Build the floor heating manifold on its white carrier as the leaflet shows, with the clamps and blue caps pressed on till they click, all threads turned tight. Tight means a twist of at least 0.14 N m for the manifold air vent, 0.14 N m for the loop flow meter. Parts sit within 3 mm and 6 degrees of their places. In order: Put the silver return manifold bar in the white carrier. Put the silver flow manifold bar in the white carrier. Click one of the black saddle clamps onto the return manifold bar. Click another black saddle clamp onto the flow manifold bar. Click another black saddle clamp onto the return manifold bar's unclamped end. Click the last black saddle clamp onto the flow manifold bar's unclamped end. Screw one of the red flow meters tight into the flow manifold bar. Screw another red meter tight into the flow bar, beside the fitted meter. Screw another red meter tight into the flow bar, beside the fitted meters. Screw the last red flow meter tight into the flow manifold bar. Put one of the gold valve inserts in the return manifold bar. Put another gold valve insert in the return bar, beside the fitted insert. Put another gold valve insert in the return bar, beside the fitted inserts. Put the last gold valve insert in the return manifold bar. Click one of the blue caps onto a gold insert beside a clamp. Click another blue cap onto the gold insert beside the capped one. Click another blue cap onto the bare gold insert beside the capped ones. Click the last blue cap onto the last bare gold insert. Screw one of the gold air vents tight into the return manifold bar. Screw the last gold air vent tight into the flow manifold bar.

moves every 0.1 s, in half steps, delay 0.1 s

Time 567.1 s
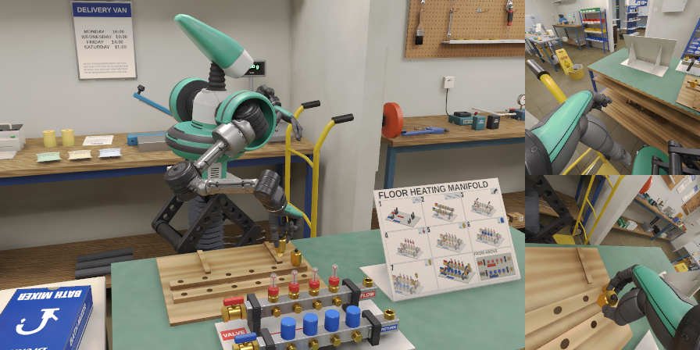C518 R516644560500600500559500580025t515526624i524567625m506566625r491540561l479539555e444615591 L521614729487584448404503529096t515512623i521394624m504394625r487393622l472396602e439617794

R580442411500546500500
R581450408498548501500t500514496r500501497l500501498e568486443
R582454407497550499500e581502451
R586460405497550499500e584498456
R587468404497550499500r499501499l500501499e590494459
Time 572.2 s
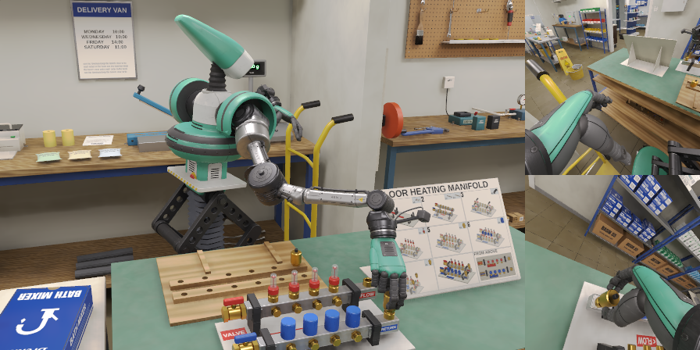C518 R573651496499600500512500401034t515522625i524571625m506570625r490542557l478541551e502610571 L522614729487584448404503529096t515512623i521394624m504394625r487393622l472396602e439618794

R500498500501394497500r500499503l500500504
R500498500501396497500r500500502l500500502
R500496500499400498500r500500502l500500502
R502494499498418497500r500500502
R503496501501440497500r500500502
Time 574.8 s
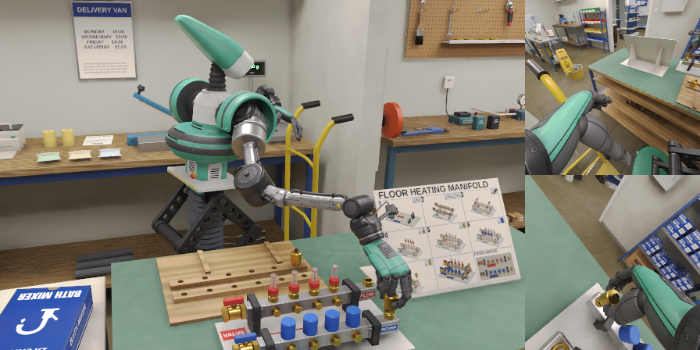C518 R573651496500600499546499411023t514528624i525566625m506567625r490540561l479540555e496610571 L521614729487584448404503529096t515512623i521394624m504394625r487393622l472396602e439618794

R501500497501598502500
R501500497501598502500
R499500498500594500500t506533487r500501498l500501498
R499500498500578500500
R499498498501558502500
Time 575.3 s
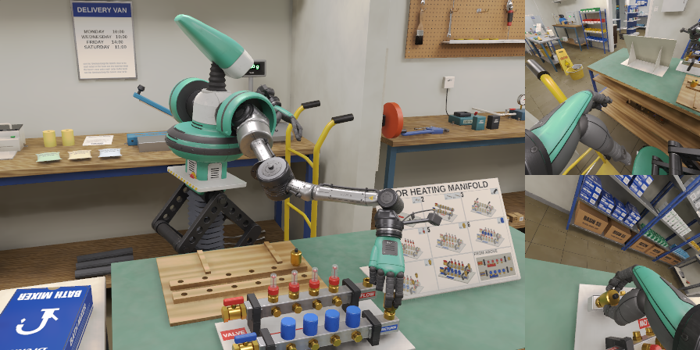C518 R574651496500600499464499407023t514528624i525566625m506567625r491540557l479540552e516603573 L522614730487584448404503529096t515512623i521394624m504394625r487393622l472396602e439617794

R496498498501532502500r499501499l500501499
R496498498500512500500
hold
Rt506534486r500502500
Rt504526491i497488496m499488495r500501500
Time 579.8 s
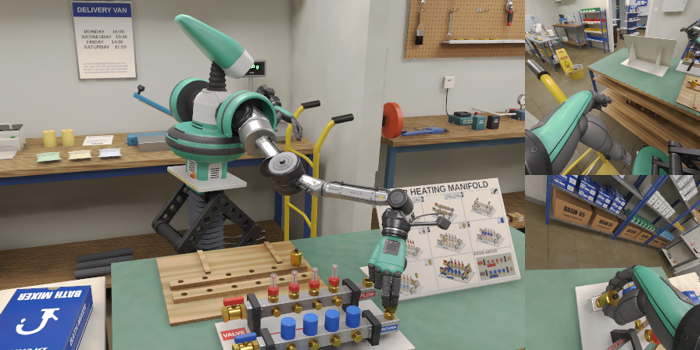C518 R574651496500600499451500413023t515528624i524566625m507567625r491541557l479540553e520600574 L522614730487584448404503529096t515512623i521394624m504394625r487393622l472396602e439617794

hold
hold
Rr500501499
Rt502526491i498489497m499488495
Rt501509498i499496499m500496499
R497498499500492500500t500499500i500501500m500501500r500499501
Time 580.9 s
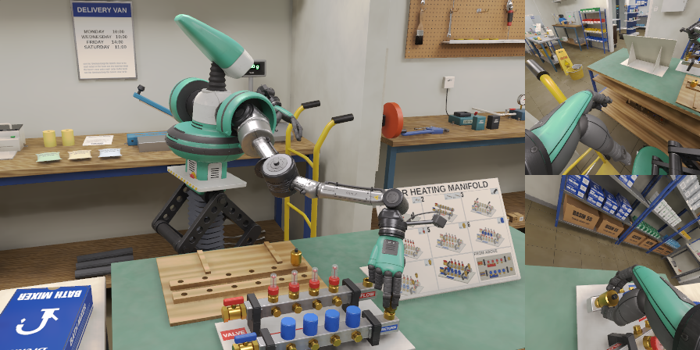C518 R573651496499600499484499401031t516524625i525569625m507570625r490541557l478541551e505607571 L521614729487584448404503529096t515512623i521394624m504394625r487393622l472396602e439617794

R500496500500394500500t499495500i499505500l500498506e425516495
R498498501501392497500r500501505
R498498501501394497500r500500505
R500496500501398497500t500501500m499500500r500500504l500500503
R502496499499402498500l501500502
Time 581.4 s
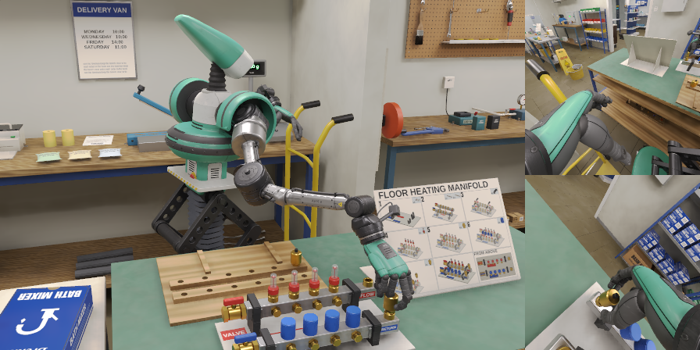C518 R573651496499600500570501428042t515518625i524575625m507575625r490541564l478539557e495608570 L521614729487584448404503529096t515512623i521394624m504394625r487393622l472396602e439617794

R502496499499418496500r500500501
R500496500499438496500r500500501l501500501
R500498500499462498500l500500501
R501498502500482500500
hold
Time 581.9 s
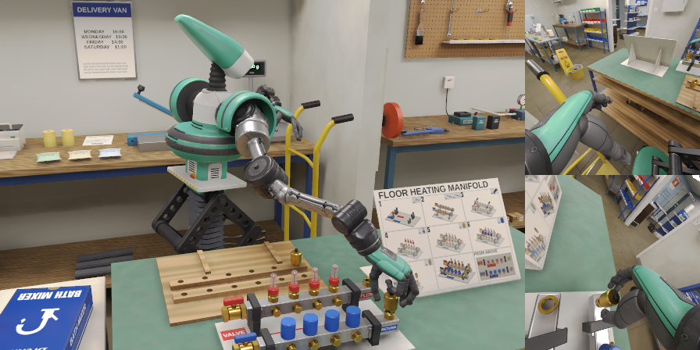C518 R573651496500600499597500477041t515519624i524575625m506575625r490540566l479539559e504602569 L522614729487584448404503529096t515512623i521394624m504394625r487393622l472396602e439617794

hold
hold
R499498498500502500500t500505500i500496500m500496500
Rm500495500
R497500499500504500500t500505500i500496500m500495500
R498500501t500505500i500496500m500495500
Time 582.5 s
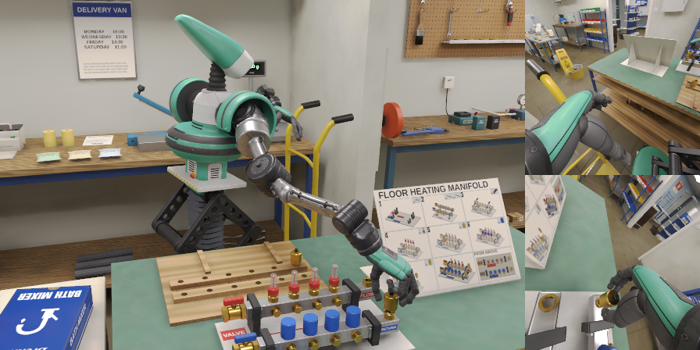C518 R573651496500600499597500477035t515522625i524572625m506572625r490540566l479539560e504602569 L521614729487584448404503529096t515512623i521394624m504394625r487393622l472396602e439617794

R500500500500504500500t500504500i500496500m500495500
R500498500499504498500t500505500i500496500m501500500
R500498500500510500500t500500499i500498500
R500500500500520500500t501512497i499495499m500493498r500500499l500500499
R500500500500538500500t502523492i498489497m499486495r500500497l501500497
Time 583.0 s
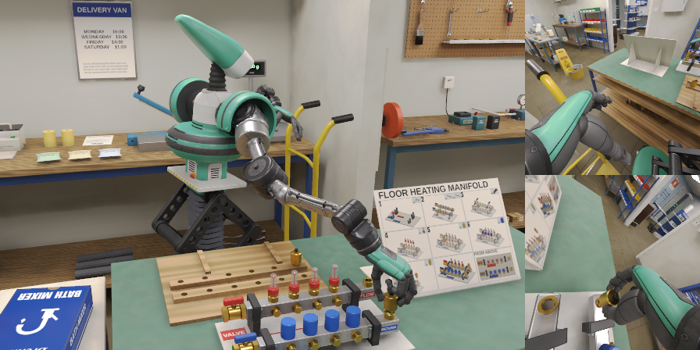C518 R573651496500600499596500471028t515526624i524568625m507570626r490540566l479539560e501605569 L522614729487584448404503529096t515512623i521394624m504394625r487393622l472396602e439617794

R500500500500558500500t502524493
R500500500500578500500i499489497r500500497l501501497
R499498498500590500500t503526491i499487496m500487495r500500497l501500497
R499500498499596498500t503529489i498486495m500485494l500500498
R501500497499598498500t503532487i497484495m499484493r500500497l500500498
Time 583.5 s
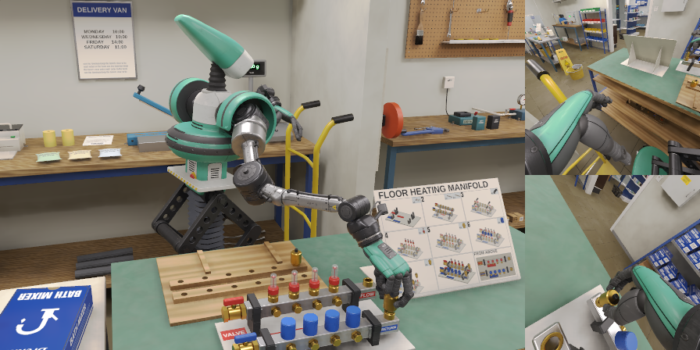C518 R573651496500600499561500421024t516528624i524567625m506567625r490540562l479539555e494609570 L521614729487584448404503529096t515512623i521394624m504394625r487393622l472396602e439617794

R501498497500598500500r500500497l500500498e543484500
R501500497500598500500l500501498
R498500497500596500500r500501497l500501498
R498500497500594500500
R498500497501578502500
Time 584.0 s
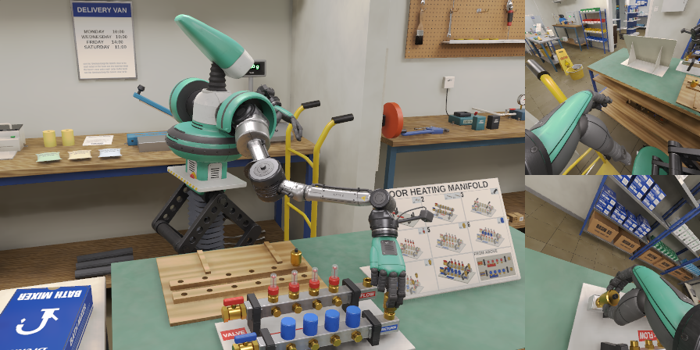C518 R574651496501600499479499402024t516528624i523566625m505567625r491541557l479540552e511604571 L522614730487584448404503529096t515512623i521394624m504394625r487393622l472396602e439617794

R496498498501558502500r499501499l500501499
R495498496500532500500
hold
R494498499m500485494r500502499
hold
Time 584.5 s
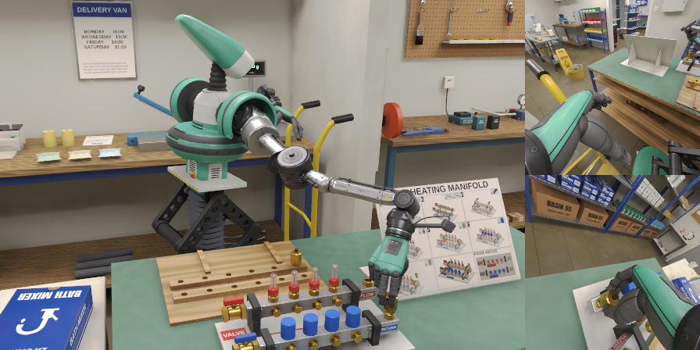C518 R574651496500600499446499416024t515528624i523566625m505566625r490542556l478541551e522598574 L522614729487584448404502529096t515512623i521394624m504394625r487393622l472396602e439617794

hold
Rt501525491i499489496m500489496
R496498498500492500500t500509498i500496499m500496499r500499500
R497500499501472502500t500499500i500501500m500501500
R497500499501450502500t500499500e432528480
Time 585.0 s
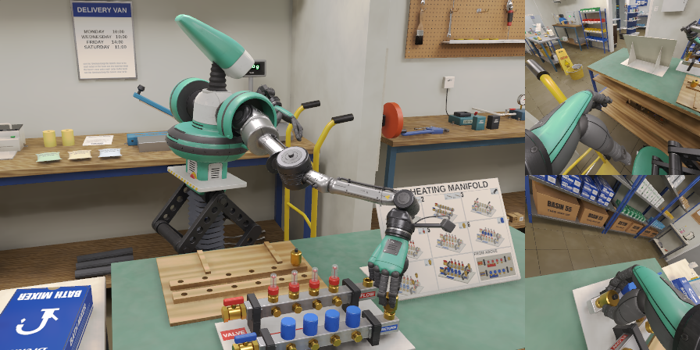C518 R574651496500600499449499414025t516526624i524566625m505566625r490543556l478541551e519600573 L522614729487584448404502529096t515512623i521394624m504394625r487393622l472396602e439617794

R497500499500424500500t499499500i499502500m500502500
R497500499502406499500t499499500i500503500m500503500
R498498501502396499500t499495499i500506500m500506500r500500501l500499501
R500498500500394500500t499493499i500507500m500506500r500499504l501498503e424518498
R500498500499392498500t499495500i500504500m501504500l500498505
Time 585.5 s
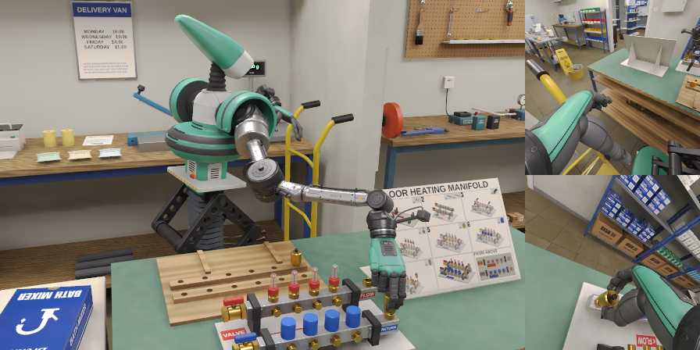C518 R573651496499600500521500402035t516522624i523572625m505572625r490542556l478541551e497608570 L521614729487584448404503529096t515512623i521394624m504394625r487393622l472396602e439618794

R498498501501394497500t500498500m501502500r500499506
R498498501501398497500l500500502
R500496500501402497500t500501500r500500504l501500502
R502496499499418496500
R502496499499438496500r500500502l500500502
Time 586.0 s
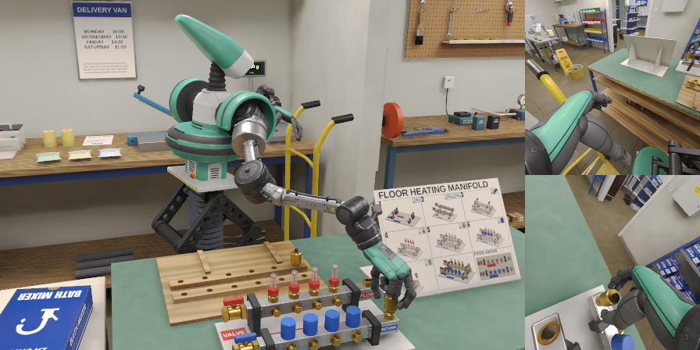C518 R573651496499600499590501456041t515518624i523574625m506575625r490541564l479539557e498605569 L521614729487584448404503529096t515512623i521394624m504394625r487393622l472396602e439618794

R500498500499462498500l500500502
R501498502500482500500r500499501
R500498500r500499501l500500502
hold
hold
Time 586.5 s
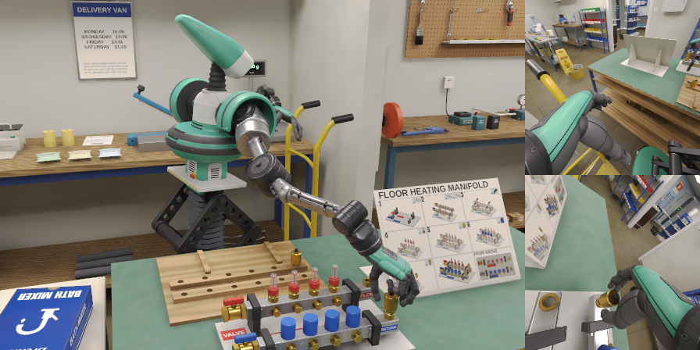C518 R573651496500600499598500478041t515519624i523574625m506575625r490540566l478539559e504602569 L521614729487584448404503529096t515512623i521394624m504394625r487393622l472396602e439617794

hold
Rt500504500i500496500m500496500
R500500500499502498500t500505500m500495500
R500500500499504498500i500496500m500495500
R498500501500504500500t500504500i500496500m500495500
R501498502500504500500t500504500i500496500m500495500
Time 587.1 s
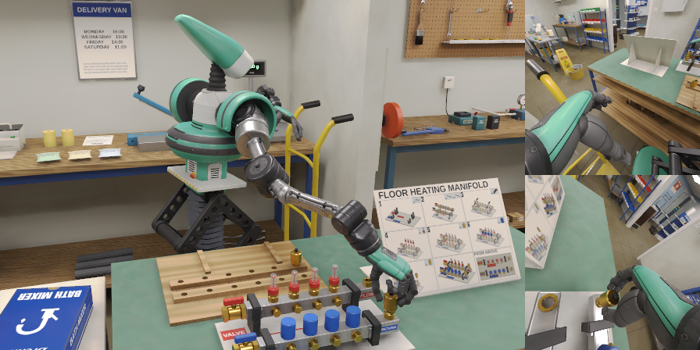C518 R573651496500600499597499476032t515523624i523570625m506570625r490540566l478539560e503603569 L521614729487584448404503529096t515512623i521394624m504394625r487393622l472396602e439617794

R500500500500504500500i500496500m500499500
R500500500500510500500t500504500i500495500
R498500501500518500500t500505499i500498500m500496499
R498500501500538500500t502518495i499493498m500490497r500501498l501500498
R500500500500558500500t503524492i499489496m499486495r500500497
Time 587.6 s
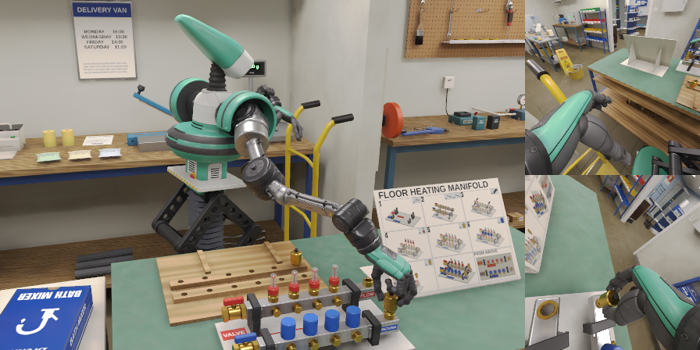C518 R573651496500600499592499461026t514527624i524567626m506568626r490540565l478539560e498606569 L522614729487584448404503529096t515512623i521394624m504394625r487393622l472396602e439617794

R500500500500578500500t503522493l501501497e467526508
R500500500500590500500t503525491i498488496m499486494r500500497l501500497
R500500500502596499500t503527490i498486496m500484494r500500497
R499500498502598499500t504530488i497485495m500483493r500500497l500500498
R499500498500598500500t503530488r500500497l500500498
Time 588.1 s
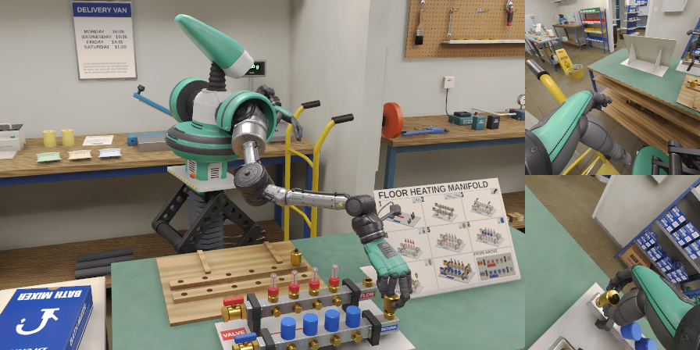C518 R574651496500600500538500408024t516528624i524566625m506567625r491540561l479539555e496609571 L522614729487584448404503529096t515512623i521394624m504394625r487393622l472396602e439617794

R499500498500598500500l500500498
R501500497500596500500i498484495r500501497l500501498
R499500498500594500500
R499500498500578500500
R499498498500556500500r499501499l500501498
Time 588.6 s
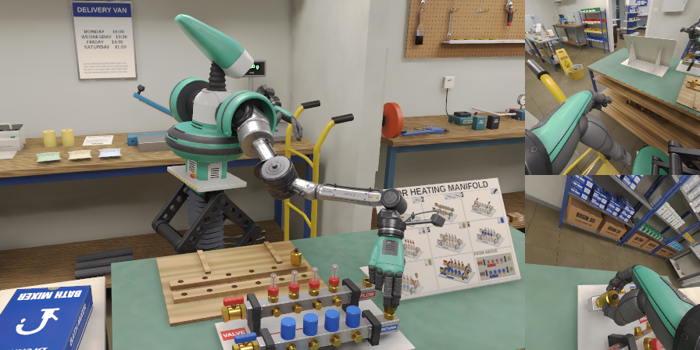C518 R574651496501600499458499409024t516528624i524566625m506566625r491541557l479541553e516603573 L522614729487584448404503529096t515512623i521394624m504394625r487393622l472396602e439617794

R497498499500530500500t501523492i498489497m500487495r499501499
R497498499500512500500t500521493i498490497m500489496
Rt501523492i498489496m500488495r500501499
R497498499t501527490i498487496m499487494r500502499
Rt501522493i499490497m500489496r500501500
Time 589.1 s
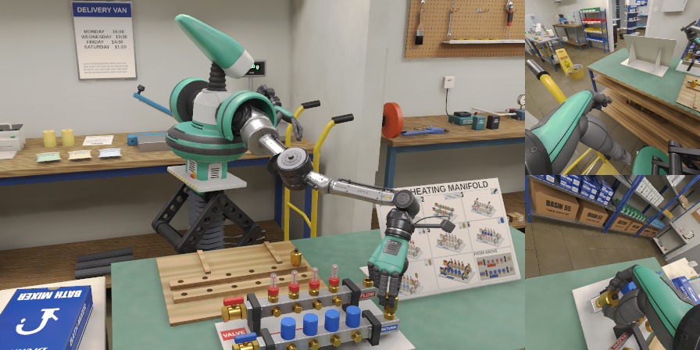C518 R574651496501600499446500416024t516527624i523566625m506566625r490542556l478541551e522599575 L522614729487584448404502529096t515512623i521394624m504394625r487393622l472396602e439617794

R497498499500496500500t500508498i500497499m500496499
R497498499500490500500t500499500i500501500m500501500r500499500
R500498500500472500500t500499500i500502500m500502500r500499500
R500500500500450500500t499499500i499502500m500503500
R500500500500424500500t499498500i500502500m500503500e409538482
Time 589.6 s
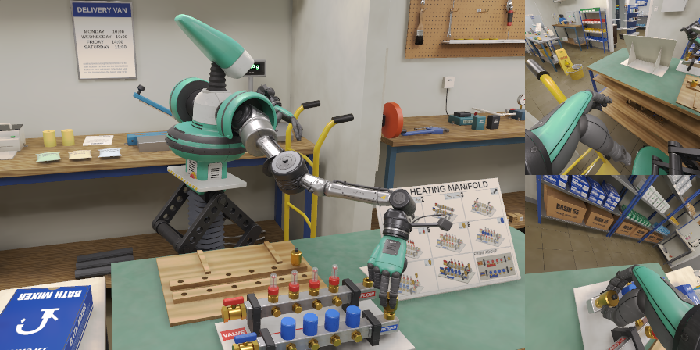C518 R573651496500600499457499410028t517525624i524568625m506568625r490542556l478541551e519601574 L522614729487584448404503529096t515512623i521394624m504394625r487393622l472396602e439617794

R498498501500406500500t499494500i500505500m500505500r500499502l500499501
R498496501500398500500t499493500i500506500m500505500r500498503l500499503
R501498502499396498500t499496500m500504500r500499506l500499503
R501498502499394498500l501499506
R500498500499394498500r500500503l501499504
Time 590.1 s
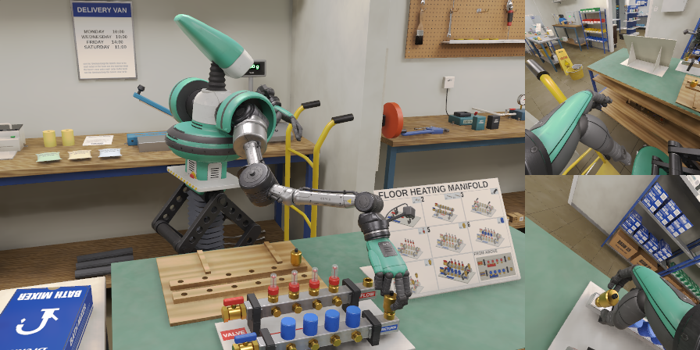C518 R573651496499600500548500412041t515518624i523574625m506574625r490540562l478540555e495610571 L521614729487584448404503529096t515512623i521394624m504394625r487393622l472396602e439617794

R500498500499398498500r500500502l500500503
R500498500499404498500r500500502l500500502
R503496501501418497500r500500502
R503498501501438497500r500500502
R501498502499462498500r500500502l500500501
